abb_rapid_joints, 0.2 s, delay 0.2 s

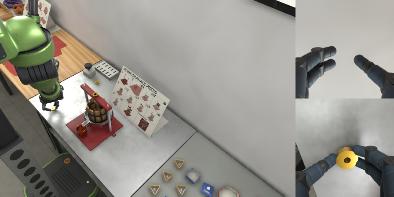R joints -65 25 39 34 -79 59, 230 220 25, 7 -1 -100, 99 -9 8, 23, tips 0 -19 144, 12 20 146, -12 21 147. L joints 30 34 116 0 -71 -81, 699 474 724, 98 -17 -5, 15 96 -23, 28, tips 0 24 145, 12 -22 147, -12 -22 146. Torso joints 825. Base. Camera -143 -861 1291, 53 39 -75, 65 -76 6
T_ROB_R: MoveAbsJ [-65.2,24.5,38.7,33.9,-79.0,59.0], vmax, fine, tool0;
T_ROB_R: g_MoveTo 22.6;
T_ROB_R: Set_thumb [0.0,-19.1,143.9];
T_ROB_R: Set_index [11.5,19.8,146.0];
T_ROB_R: Set_middle [-11.5,21.4,146.7];
T_ROB_L: MoveAbsJ [29.6,33.5,116.5,-0.5,-70.7,-81.3], vmax, fine, tool0;
T_ROB_L: g_MoveTo 28.0;
T_ROB_L: Set_thumb [0.0,23.5,145.2];
T_ROB_L: Set_index [11.5,-21.7,146.6];
T_ROB_L: Set_middle [-11.5,-21.6,146.1];
Set_torso [825.2];
Set_base [0.0,0.0,0.0];

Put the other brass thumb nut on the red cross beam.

T_ROB_R: MoveAbsJ [-59.9,12.2,72.3,31.0,-92.8,69.8], vmax, fine, tool0;
T_ROB_R: g_MoveTo 7.6;
T_ROB_R: Set_thumb [0.0,4.4,133.5];
T_ROB_R: Set_index [11.5,-0.7,138.1];
T_ROB_R: Set_middle [-11.5,-1.5,137.3];
T_ROB_L: MoveAbsJ [25.4,23.6,119.2,-3.1,-70.7,-89.3], vmax, fine, tool0;
T_ROB_L: g_MoveTo 45.1;
T_ROB_L: Set_thumb [0.0,32.0,145.1];
T_ROB_L: Set_index [11.5,-29.5,146.5];
T_ROB_L: Set_middle [-11.5,-29.2,146.0];
Set_base [0.0,0.2,0.0];
